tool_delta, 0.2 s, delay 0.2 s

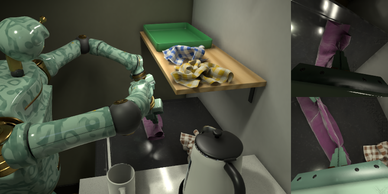R 35 614 894, 28 89 36, 96 -26 -11, 2. L 15 610 1067, 37 92 -13, 89 -31 33, 2. Base. Camera 679, -1 48 87, 100 1 0

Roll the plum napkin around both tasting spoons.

R500468462509492493498 L493462459510513505502 B500500500
